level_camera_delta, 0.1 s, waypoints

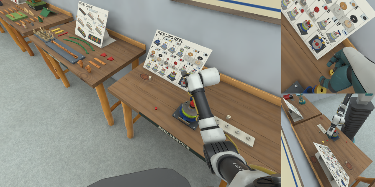R 313 584 531, 0 100 0, 34 0 94, 17, tips 19 27 124, 15 75 125, 6 43 74, -10 40 66, -22 39 59. Base. Camera 1554, 0 76 65, 100 0 0

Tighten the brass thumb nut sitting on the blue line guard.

R508500480500501500504t493495500i500500500m500500499r500500499l500500500 B500500500
